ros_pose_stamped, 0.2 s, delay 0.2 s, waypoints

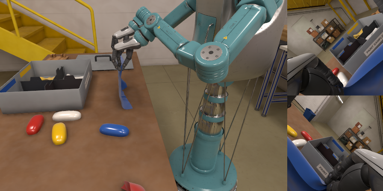R 514 -102 213, 20 3 -98, 97 14 20, 0, tips 13 40 125, 25 46 124, 3 52 127. L 513 106 214, 20 -3 -98, -97 14 -20, 0, tips 13 -39 125, 20 -50 125, 4 -49 125. Base. Camera 528 905 510, -12 -87 -48, -99 14 0
right_pose: {position: {x: 0.5144, y: -0.1024, z: 0.2132}, orientation: {x: 0.650, y: 0.753, z: 0.076, w: 0.068}}
right_gripper: {position: 0.0000}
right_thumb: {thumb_x: 0.0129, thumb_y: 0.0397, thumb_z: 0.1249}
right_index: {index_x: 0.0247, index_y: 0.0457, index_z: 0.1242}
right_middle: {middle_x: 0.0031, middle_y: 0.0516, middle_z: 0.1266}
left_pose: {position: {x: 0.5127, y: 0.1059, z: 0.2136}, orientation: {x: -0.653, y: 0.751, z: -0.075, w: 0.067}}
left_gripper: {position: 0.0000}
left_thumb: {thumb_x: 0.0134, thumb_y: -0.0393, thumb_z: 0.1248}
left_index: {index_x: 0.0196, index_y: -0.0496, index_z: 0.1253}
left_middle: {middle_x: 0.0037, middle_y: -0.0487, middle_z: 0.1246}
base: {forward: 0.0000, left: 0.0000, turn_left: 0.000}

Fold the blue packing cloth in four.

right_pose: {position: {x: 0.5473, y: -0.1017, z: 0.1880}, orientation: {x: 0.650, y: 0.753, z: 0.077, w: 0.067}}
right_thumb: {thumb_x: 0.0172, thumb_y: 0.0609, thumb_z: 0.1166}
right_index: {index_x: 0.0192, index_y: 0.0352, index_z: 0.1192}
right_middle: {middle_x: 0.0049, middle_y: 0.0434, middle_z: 0.1223}
left_pose: {position: {x: 0.5459, y: 0.1068, z: 0.1884}, orientation: {x: -0.653, y: 0.751, z: -0.075, w: 0.066}}
left_gripper: {position: 0.0003}
left_thumb: {thumb_x: 0.0171, thumb_y: -0.0602, thumb_z: 0.1163}
left_index: {index_x: 0.0194, index_y: -0.0360, index_z: 0.1199}
left_middle: {middle_x: 0.0044, middle_y: -0.0436, middle_z: 0.1217}
base: {forward: 0.0002, left: 0.0007, turn_left: 0.000}
